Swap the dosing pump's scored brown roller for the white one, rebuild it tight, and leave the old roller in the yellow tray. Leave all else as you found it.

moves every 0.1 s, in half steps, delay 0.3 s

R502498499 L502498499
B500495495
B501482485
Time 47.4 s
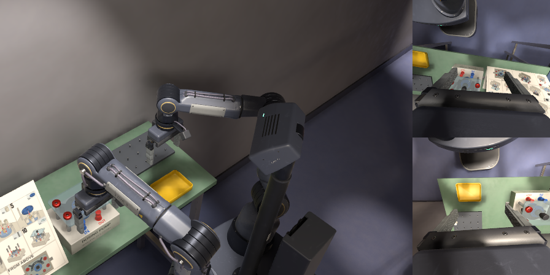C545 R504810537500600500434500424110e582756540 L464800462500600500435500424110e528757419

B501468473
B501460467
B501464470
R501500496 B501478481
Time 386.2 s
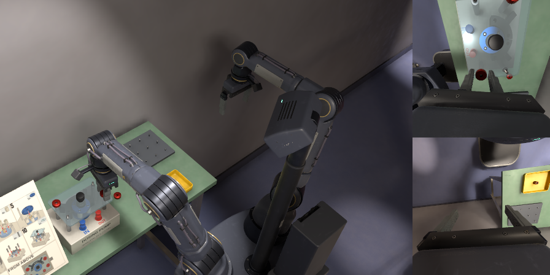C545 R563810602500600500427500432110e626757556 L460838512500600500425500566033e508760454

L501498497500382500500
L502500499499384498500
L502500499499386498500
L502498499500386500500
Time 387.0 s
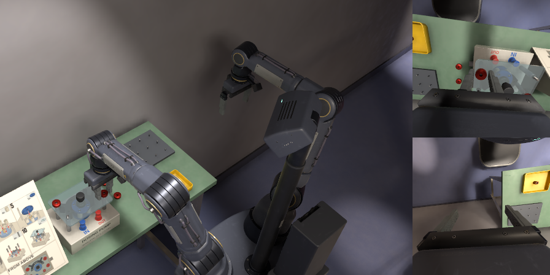C545 R563810602500600500427500432110e626757556 L460838512500600500448500414033e510759455

L502500499500386500500
L502500499500384500500
L502498499500384500500
L501498497500386500500
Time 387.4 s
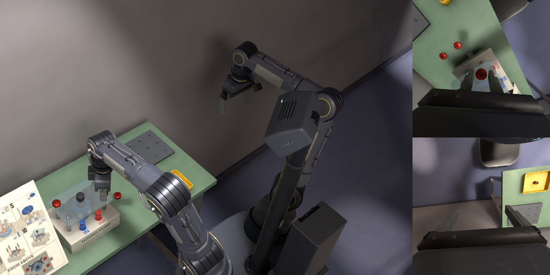C545 R563810602500600500427500432110e626757556 L460838512500600500533500406033e510759455

L502498499500384500500
L502500499500386500500
L500500500500394500468
L501498497500434500500
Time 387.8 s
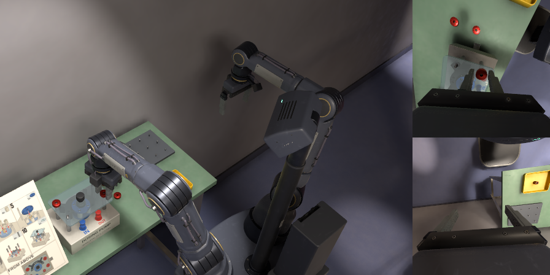C545 R563810602500600500427500432110e626757556 L460838512500600500594500466033e511759456

L501498497500476500500
hold
hold
hold
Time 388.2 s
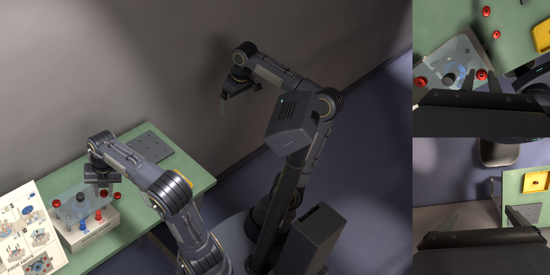C545 R563810602500600500427500432110e626757556 L460838512500600500599500516025e511758457

L499500498500508500500
L499500498501550502500
L499500498501594502500
L499500498500612500500
L499500498500614500500
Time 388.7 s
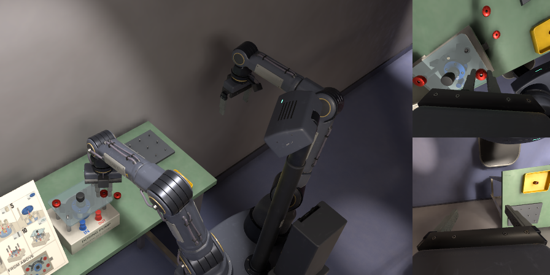C545 R563810602500600500427500432110e626757556 L460838512500600500600500510025e511759456

L499500498503618501500
L499500498502616499500
L499500498500618500500
L499498498501614502500
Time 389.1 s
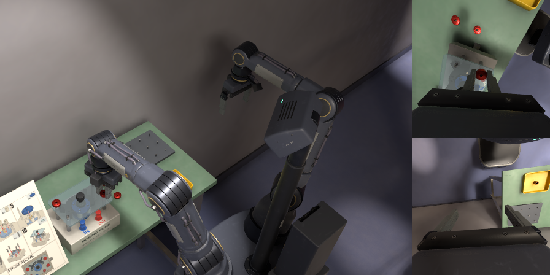C545 R563810602500600500427500432110e626757556 L460838512500600499574499433025e510759456

L499500498501616502500
L499500498501618502500
L499500498503618501500
L499500498502616499500
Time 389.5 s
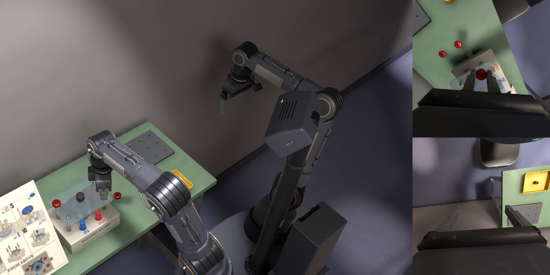C545 R563810602500600500427500432110e626757556 L460838512500600499496499400025e510759455

L499498498500616500500
L499498498501618502500
L499498498503614501500
L499498498502616499500
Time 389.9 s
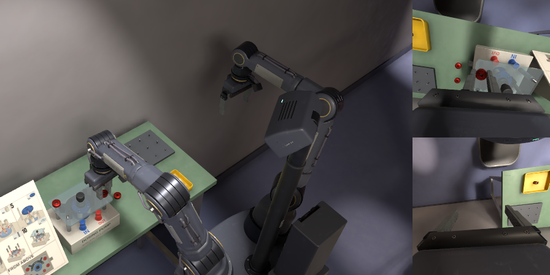C545 R563810602500600500427500432110e626757556 L460838512500600499420500441025e509759455

L499498498500614500500e491504492
L499498498500618500500
L499498498500616500500
L499498498500616500500
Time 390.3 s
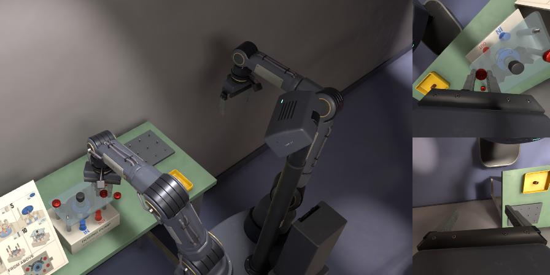C545 R563810602500600500427500432110e626757556 L460838513500600500403500524025e508760454

L499498498502616499500
L499498498502618499500
L499498498501618502500
L499498498501608502500
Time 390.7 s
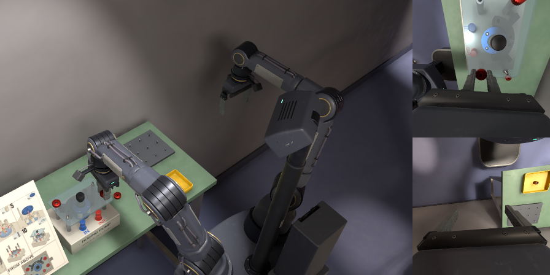C545 R563810602500600500427500432110e626757556 L460838512500600499455501589025e507760453

L499498498503568501500
hold
hold
L499498498500500500500
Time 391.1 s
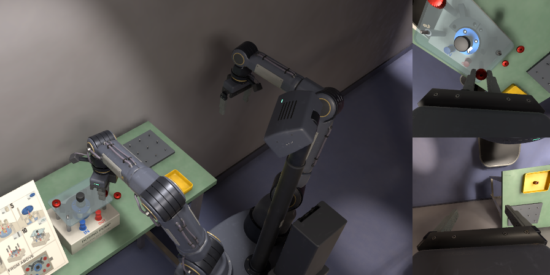C545 R563810602500600500427500432110e626757556 L460838512500600499535501594025e507761453

hold
hold
L499498498500498500510
L499498498500498500508
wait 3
L502500499
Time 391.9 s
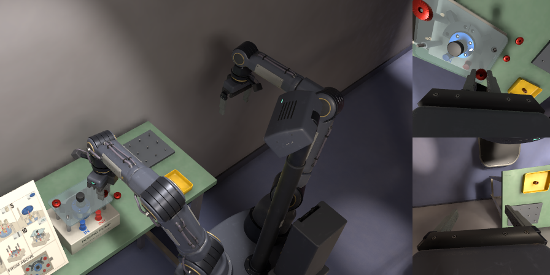C545 R563810602500600500427500432110e626757556 L460838512500600499539500592025e507761453

L502500499500492500500
L502498499500452500500
L502498499501408502500
L502498499501386502500
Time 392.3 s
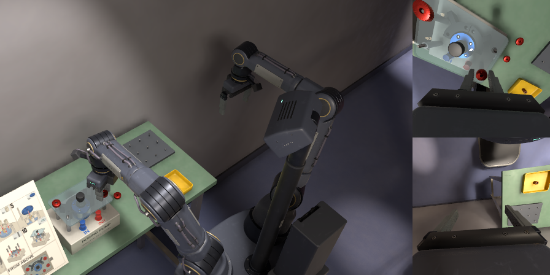C545 R563810602500600500427500432110e626757556 L460838512500600499536500593033e507761453

L502498499500386500500
L502498499500384500500
L502500499500382500500
L501500497500384500500
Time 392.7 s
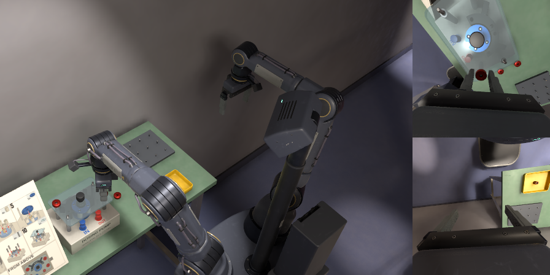C545 R563810602500600500427500432110e626757556 L460838512500600500461500592033e507760453

L501498497500382500500
L501498497500382500500
L502498499500386500500
L502498499500384500500
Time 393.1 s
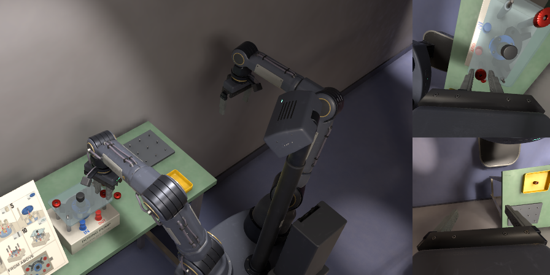C545 R563810602500600500427500432110e626757556 L460838512500600500404500528033e508760454

L502500499500382500500
L502500499500386500500
L502498499500384500500
L502498499502382499500
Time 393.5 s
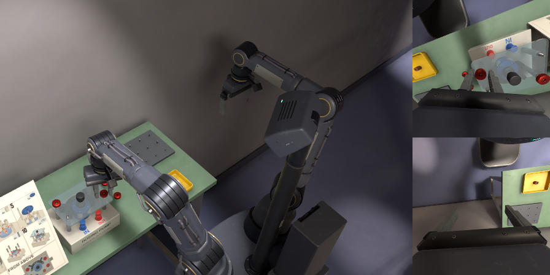C545 R563810602500600500427500432110e627757556 L460838512500600500411500454033e509760454

L501498497502384499500
L501498497500384500500
L502498499500382500500
L502500499500382500500
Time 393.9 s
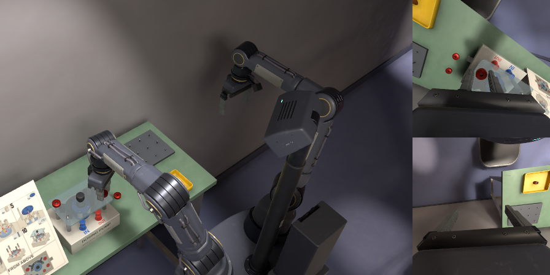C545 R563810602500600500427500432110e627757556 L460838512500600500489500401033e509759455

L501500497500386500500
L502498499500384500500
L502498499500384500500
L502498499500382500500
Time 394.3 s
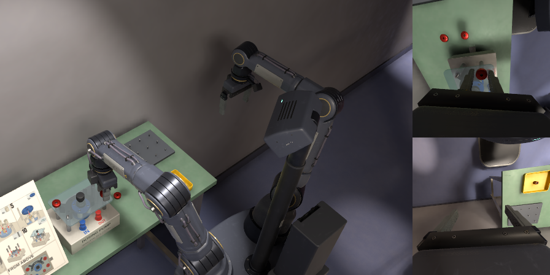C545 R563810602500600500427500432110e626757556 L460838512500600500570500429033e510759455

L502500499500394500468
L501500497500434500500
L501498497500476500500
hold
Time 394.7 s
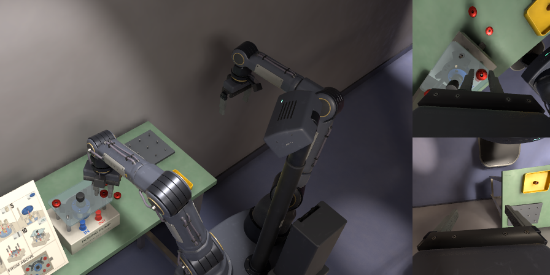C545 R563810602500600500427500432110e626757556 L460838513500600500600500506033e510759456

hold
hold
L499498498501508502500
L499498498501550502500
